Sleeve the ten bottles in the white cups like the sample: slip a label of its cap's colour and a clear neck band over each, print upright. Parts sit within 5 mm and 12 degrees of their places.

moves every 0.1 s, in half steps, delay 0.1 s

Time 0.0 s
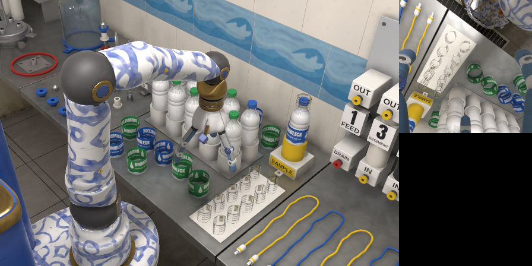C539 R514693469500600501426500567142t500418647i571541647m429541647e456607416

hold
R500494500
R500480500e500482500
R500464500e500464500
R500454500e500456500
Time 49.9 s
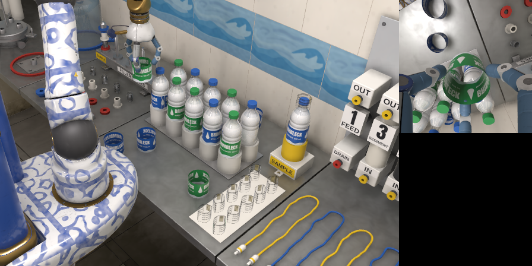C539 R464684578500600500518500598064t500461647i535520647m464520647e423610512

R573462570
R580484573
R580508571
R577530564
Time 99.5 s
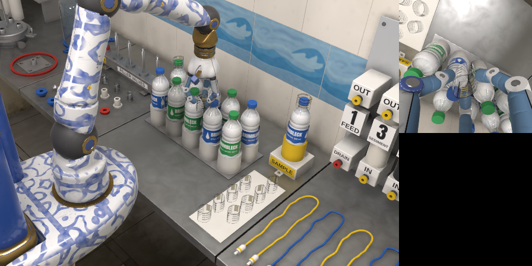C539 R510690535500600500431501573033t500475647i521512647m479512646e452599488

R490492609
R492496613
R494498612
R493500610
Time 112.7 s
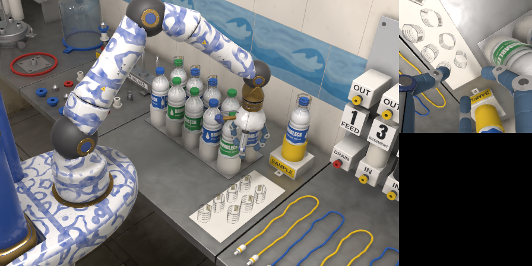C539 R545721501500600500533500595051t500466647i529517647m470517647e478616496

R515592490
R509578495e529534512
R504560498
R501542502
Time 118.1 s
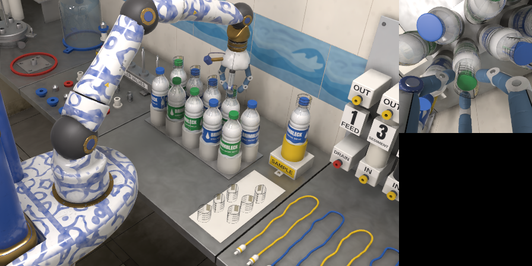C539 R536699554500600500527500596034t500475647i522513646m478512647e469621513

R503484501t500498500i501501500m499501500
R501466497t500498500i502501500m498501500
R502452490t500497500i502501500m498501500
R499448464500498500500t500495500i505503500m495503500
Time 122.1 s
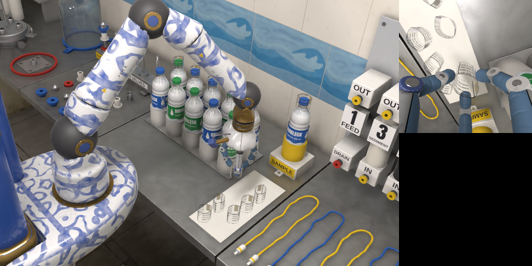C539 R539722496500600500512500599034t500475647i522512646m479512647e475612493

R514414544
R516414548
R517416550
R517418554
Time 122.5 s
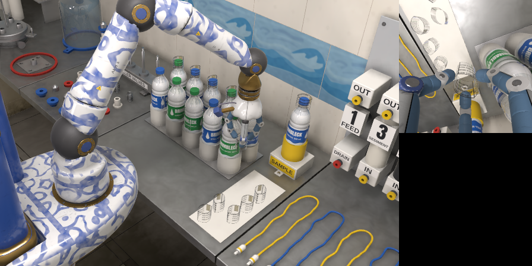C539 R542703506500600500512500599034t500475647i522512646m479512647e470608493

R518424560
R522430567
R524440575
R526456583
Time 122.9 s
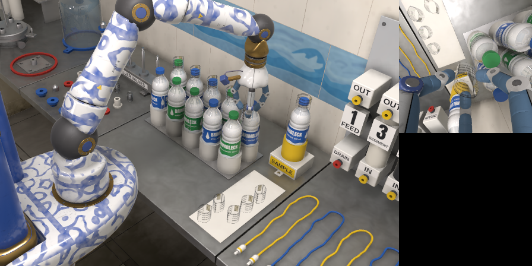C539 R546687520500600500512500599034t500475647i522512646m479512647e471611496

R527476585
R526500579e526542541
R521520566
R514530543
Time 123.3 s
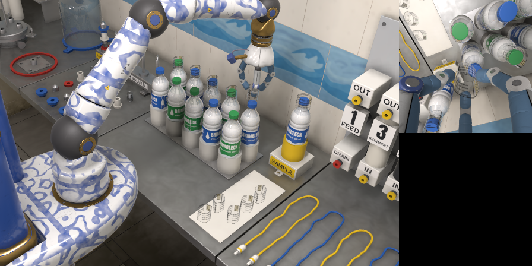C539 R550685536500600499511501599034t500475647i522512646m479512647e477620505

R509530520
R505520509t500503499i497499500m502498499
hold
hold
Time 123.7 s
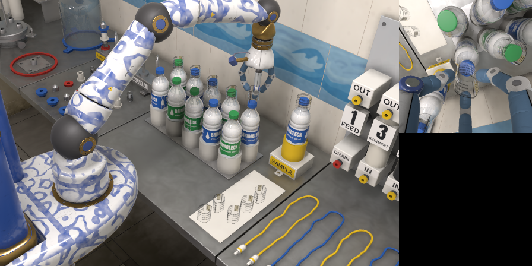C539 R551689539500600500512500599034t500475647i522513647m479512647e478622506

hold
R501508502
R499516503
R499522503
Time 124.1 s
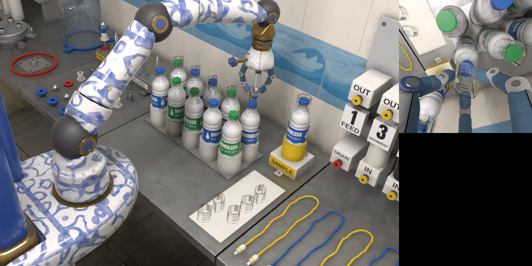C539 R551690539500600500511500599034t500475647i522513647m479512647e478622506

R501526502
R504530503
R504532503
R503528501
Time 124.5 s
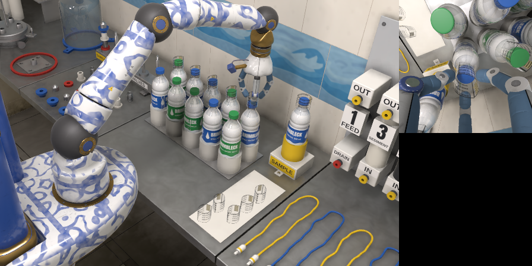C539 R551696539500600500511500599034t500475647i522513647m479512647e479623507

R501522502
R501512502
hold
R503502501
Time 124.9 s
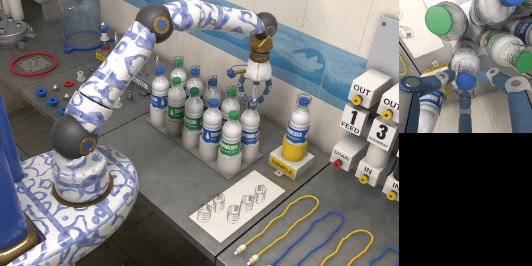C539 R551699539500600500511500599034t500475647i522513647m479512647e479623508

hold
Rt500502499i498498499m502499499
R503500501t500501500i499499500m501500500
R503498501t500499500i501500500m499500500
R502492504t500498500i501501500m499501500
R502484504t500498500i502501500m498501500
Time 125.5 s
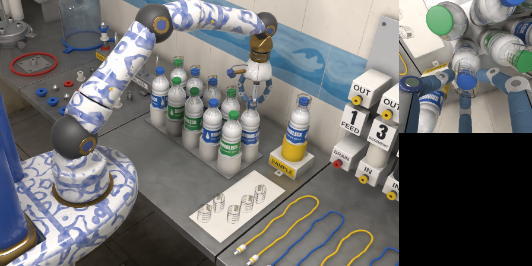C539 R551698539500600500511500599035t500474647i523513647m478512647e479623507

R502468499t500497500i502502500m498501500
R504454491t500495500i505503500m495503500
R508454468500498500500t500494500i506503500m494504500
R511468444500496500500
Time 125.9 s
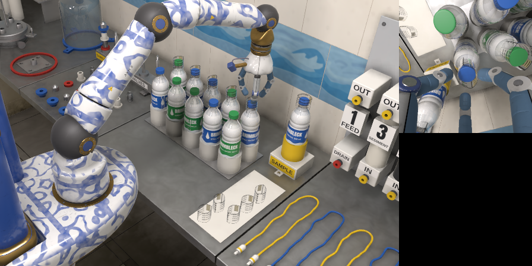C539 R551690537500600500511500599044t500470647i526515647m474514647e478620504

R514494420500496500500
R517520407500494500500
R516546406498492501500
R514564416498492501500
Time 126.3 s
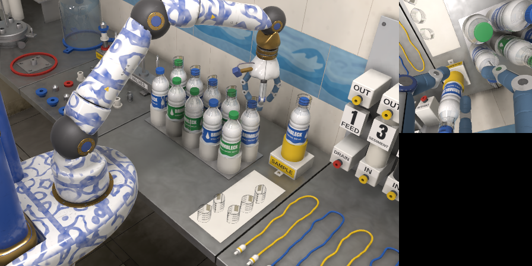C539 R554690519500600501507499600052t500466647i530517647m471517647e478615497

R513580425500492500500e512500485
R510586434500494500500
R509592441498494501500
R509596445499492498500
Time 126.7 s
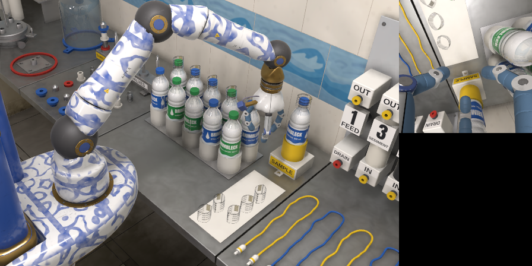C539 R556708503500600500502500600052t500466647i530517647m471517647e483618494

R508600451499492498500
R506598456500494500500
R507590462500496500500
R505582470
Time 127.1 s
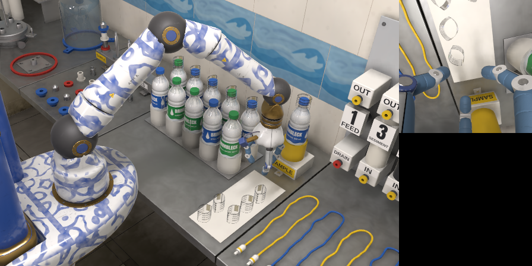C539 R558729492499600500496500600052t500466647i530517647m471517647e491625491

R502562483499498498500
R502544492
R502522499
R503506501
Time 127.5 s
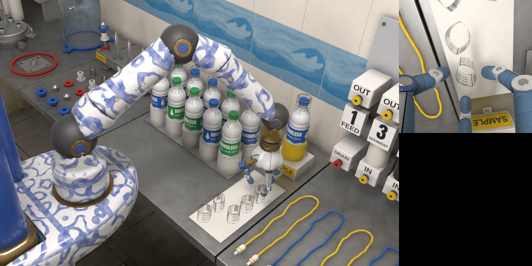C539 R558741488500600500495500600052t500466647i530517647m471517647e495629491

hold
hold
R501514502500502500500t500503500i496498500m503498500
R500524500500504500500t500505500i494497500m505497500
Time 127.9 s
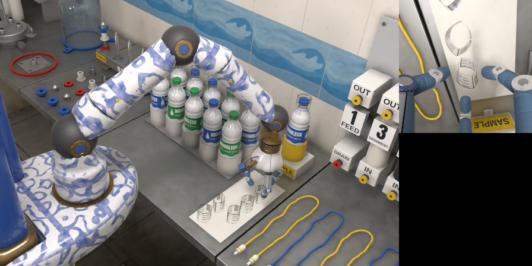C539 R558742488500600500495500600050t500467647i529517647m471517647e495629491

R502528499500504500500t500505500e506512506
R503524501t500505500i494497500m505497500
Rt500505500i494497500m505497500
R501506502t500505500i494497500m505497500
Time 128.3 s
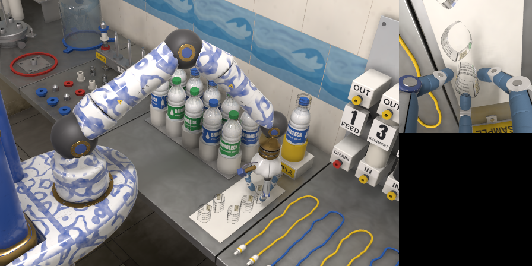C539 R558746488500600500497500600036t500474647i522513647m477513647e497632492

Rt500505500i494496499m505497500
R501498502t500502499i496497498m504498498
R502478504
R498454505
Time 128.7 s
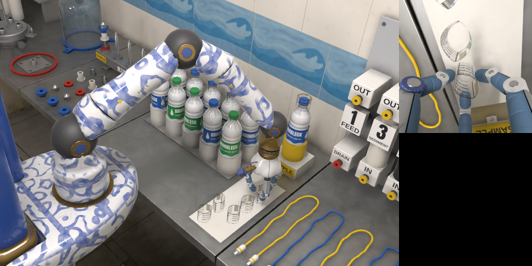C539 R558744488500600500497500600033t500475647i521512647m478512647e496631492

R493428513i496498498m503499499
R491410521
R489404526
R485402528
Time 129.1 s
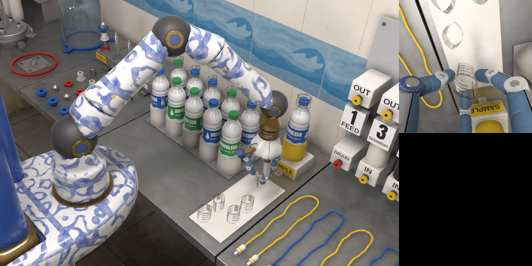C539 R556726492501600500497500600033t500475647i521512647m478512647e487621491

R485402531
R484404533e451462501
R481408537
R476410544
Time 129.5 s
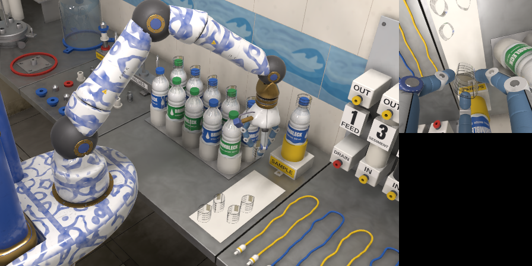C539 R551704499501600500497500600034t500475647i521512647m478512647e477612491

R472414549
R467422558
R463440567
R460456573
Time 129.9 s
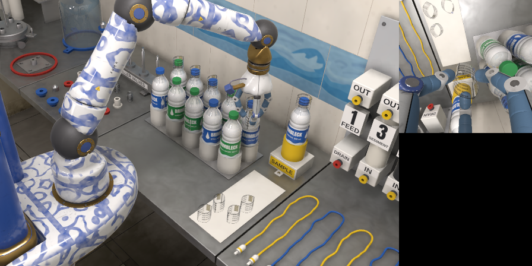C539 R544687511501600500498500600034t500475647i521512647m478512647e468607491

R461484568
R466510556
R479526538
R491528521
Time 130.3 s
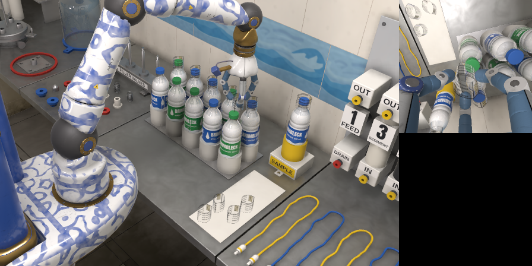C539 R536686523500600500497500600034t500475647i521512647m478512647e464606494

R498520510
R500508504
hold
hold
R501508502
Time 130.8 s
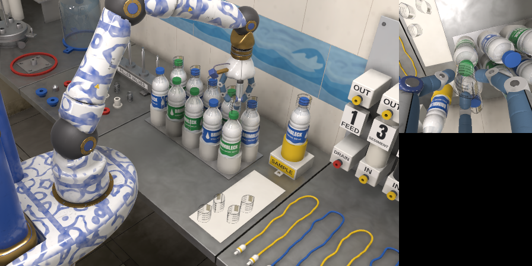C539 R536689524500600500497500600034t500475647i521512647m478512647e464606494

R500516500
R500522500
R501526502
R501530502
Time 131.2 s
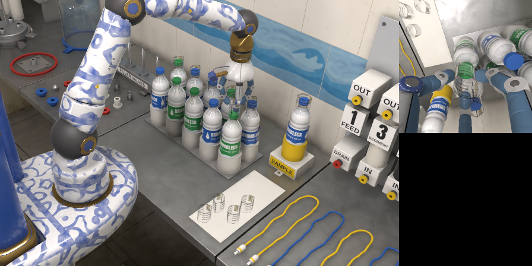C539 R535692524500600500497500600034t500475647i521512647m478512647e465607495

R503532501
R503530501
R503522501
R501512502
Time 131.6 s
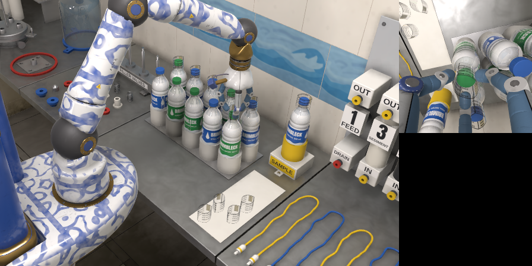C539 R535698524500600500497500600034t500475647i521512647m478512647e466608496

hold
hold
Rt500503499i496499499
Rt500502499i497499499m502499499
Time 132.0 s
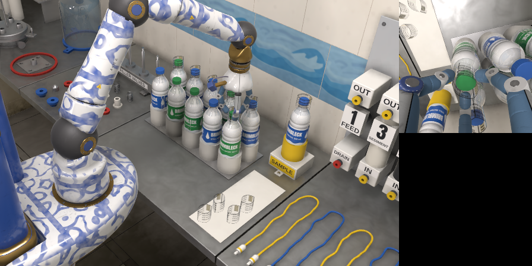C539 R535699524500600500497500600033t500475647i521512647m478512647e466608496

R503500501t500501500i499500500m501500500
R503498501t500499500i501500500m499500500
R503492501t500498500i501500500m499501500
R503484501t500497500i502501500m498501500
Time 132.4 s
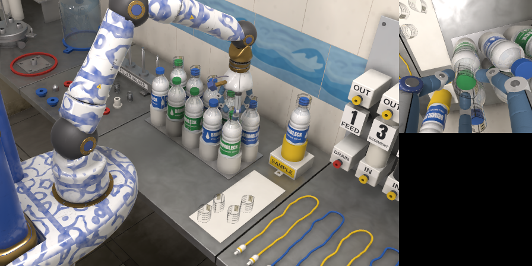C539 R535698524500600500497500600036t500474647i522513647m477513647e466608496

R502466499t500497500i502501500m498501500e486490496
R500452496t500495500i506503500m495503500
R497456477t500494500i507504500m495504500
R493470452
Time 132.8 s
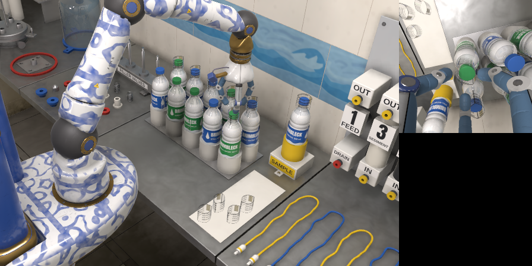C539 R535689521500600500497500600047t500468647i527515647m473515647e463605494

R488492427t500498500
R484516411
R484542411498498501500i500500499
R485564420
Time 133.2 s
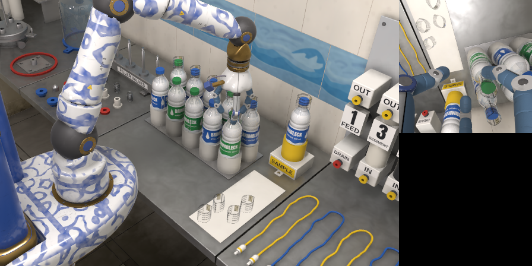C539 R531692503500600501497499600052t500466647i530517647m471517647e459601485

R487580432
R489590440
R491594448
R492598455
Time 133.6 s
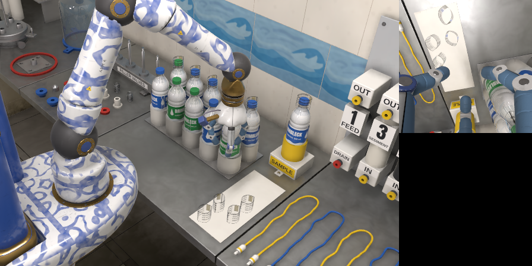C539 R529710489500600500497500600052t500466647i529517646m471517647e463602484

R493600456
R493598461
R494590467e549530508
R494578476e543530504
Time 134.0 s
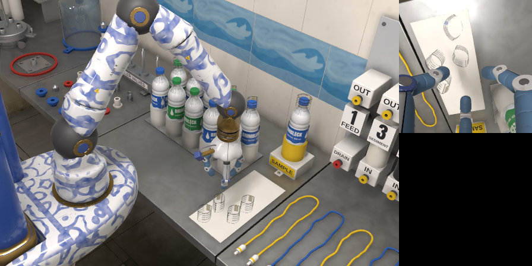C539 R527732481500600500496500600052t500466647i529517646m471517647e475608486

R496560484e535524497
R500542491e525516496
R501522497e512506496
Re503500496
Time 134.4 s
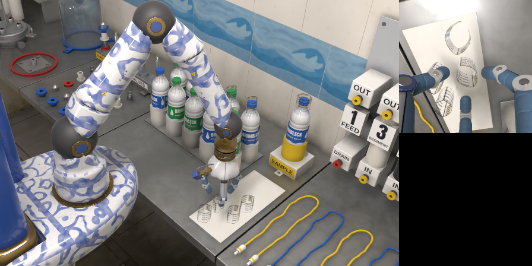C539 R526741478500600500496500600052t500466647i529517646m471517647e481613486

hold
hold
R503512501500502500500t500503500i498499500m503498500
R503524501t500505500i496498500m505497500
R501526502t500505500
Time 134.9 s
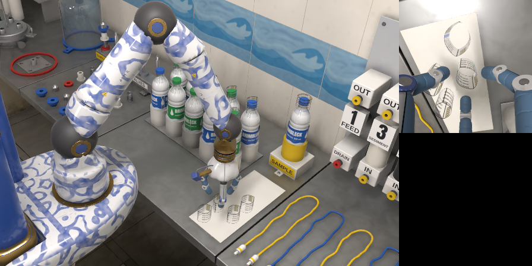C539 R526743478500600500497500600049t500468647i529516646m472516647e483614486

R501522502t500505500i496498500m505497500
R501514502t500505500i496498500m505497500
Rt500505500i496498500m505497500
Rt500505500i496498500m505497499
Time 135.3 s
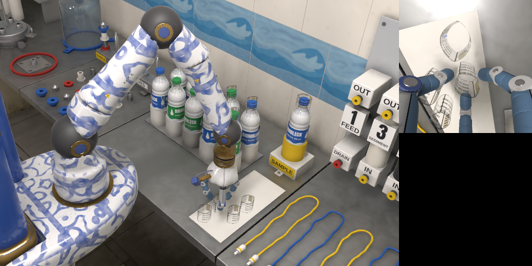C539 R526747478500600500497500600036t500474647i524514646m478513647e485616486

R501496502t500501500i500499500m502499499
R501478502t500502499i497498499m504498498
R502454504
R500430518m503498499
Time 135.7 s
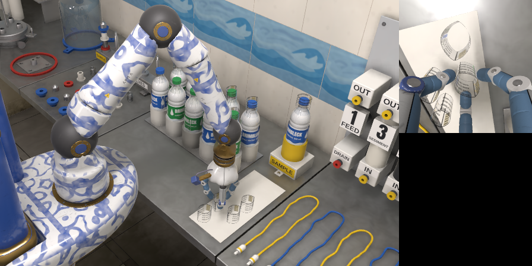C539 R526743478500600500497500600034t500476647i523513647m480512647e481612485

R499414532i497499499m502498499
R498408544
R498408551
R497412554e437470497
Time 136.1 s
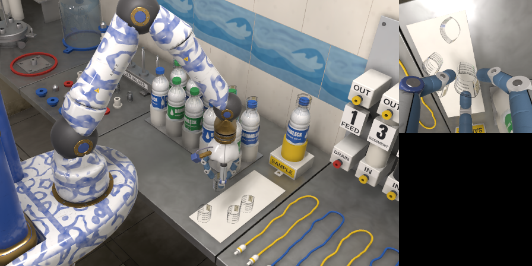C539 R525724485501600500497500600034t500476647i523513647m480512647e467604485

R498412556
R497412558
R498414560
R499418566
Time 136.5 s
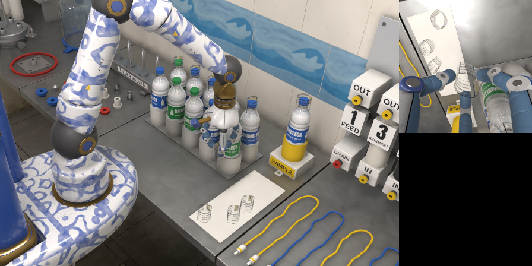C539 R524704497500600500498500600034t500476647i523513647m479512647e456599483

R497424572
R496432582
R495446589
R493466599
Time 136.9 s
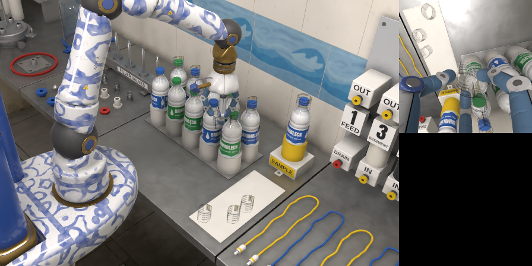C539 R523688513500600500498500600034t500476647i523513647m479512647e453599485

R493486601
R493506594
R494520578
R497524554
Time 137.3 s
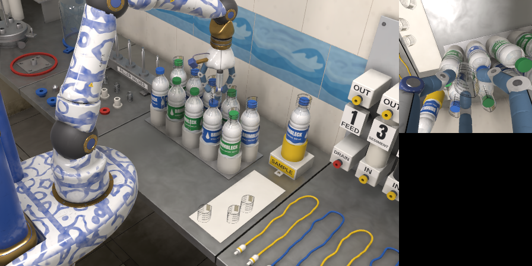C539 R521685533500600500498500600034t500476647i523513647m479512647e456603494

R500522534
R500514518
hold
hold
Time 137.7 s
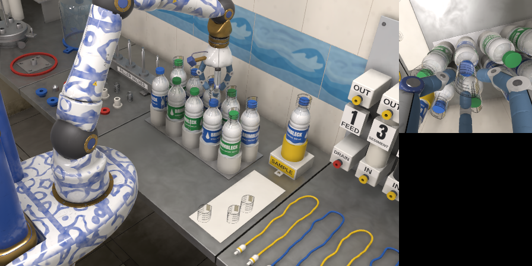C539 R521689540500600500498500600034t500476647i523513647m479512647e456605497

hold
R504508500
R504516500
R504522500
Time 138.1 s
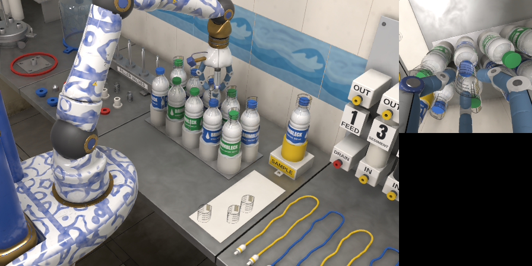C539 R521690539500600500497500600034t500476647i523513647m479512647e457605497

R503526501
R501530502
R501532502
R503528501
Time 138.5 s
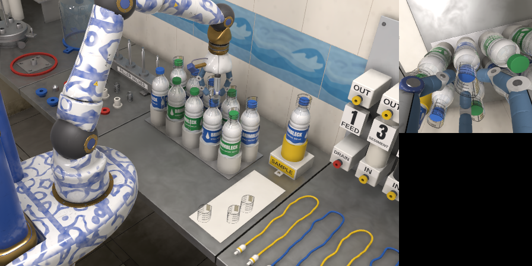C539 R521695539500600500497500600034t500476647i523513647m479512647e458606499

R503520501
R501512502
hold
hold
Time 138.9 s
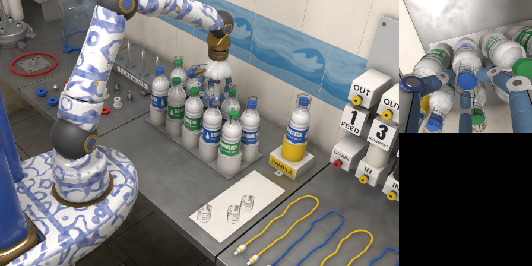C539 R521699539500600500497500600034t500476647i523513647m479512647e458606499

hold
R503500501t500501499i499499499m501499499
R503498501t500501500i499500500m501500500
R503492501t500499500i501501500m499501500e490498498
R503484501t500498500i502501500m498501500
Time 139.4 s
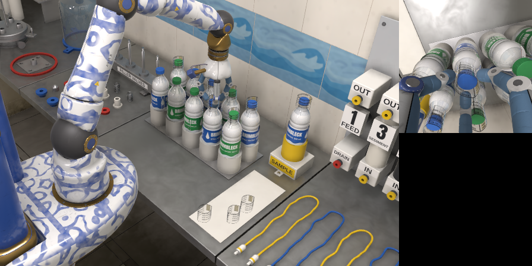C539 R521698539500600500498500600035t500475647i523514647m479513647e458606500

R503468501t500497500i502501500m498501500
R507452492t500496500i503501500m497502500
R519450467498496501500t500492500i506503500m493504500
R531458443498490501500t500494500i504502500
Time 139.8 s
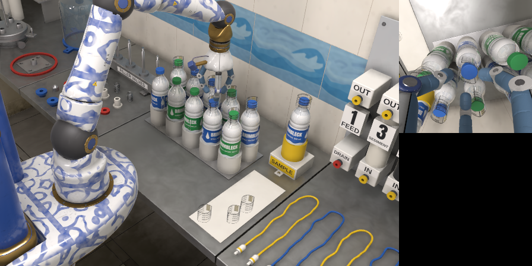C539 R523688536500600500496500600044t500470647i527515647m475515647e457604496

R541476424500488500500
R546498412500486500500
R546528412500486500500
R546552417500486500500
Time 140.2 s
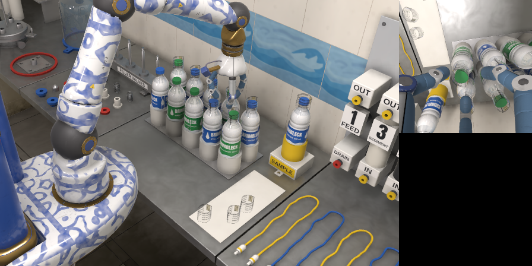C539 R532688517500600500486500599051t500466647i529517647m471517647e460603490

R542568426500484500500
R536576431500484500500
R532582433500486500500
R529584435499486498500
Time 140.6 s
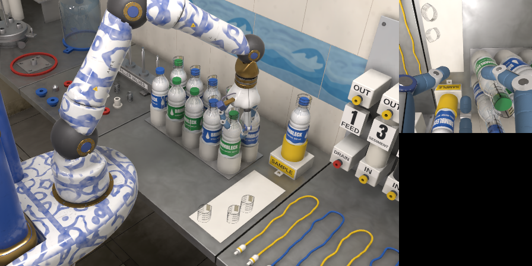C539 R540703501499600501475499597051t500466647i529517647m471517647e469606488

R528586433499484498500e542522498
R526584434499486498500
R523586436500486500500
R518588441500486500500
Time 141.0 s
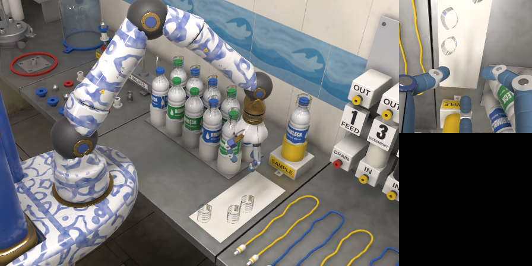C539 R545722486499600500464499593051t500466647i529517647m471517647e480613487

R513586452499490498500
R510578468499494498500
R506562481
R503544494
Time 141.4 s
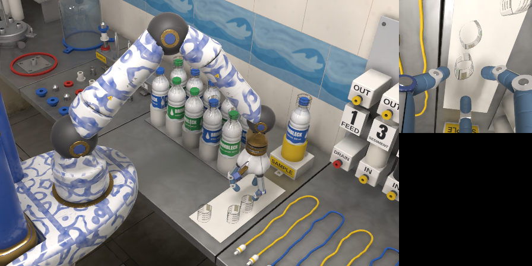C539 R547739478500600500459500591051t500466647i529517647m471517647e490620484

R500522500
hold
hold
hold
R501512502500498500500t500503500i497499500m503498500
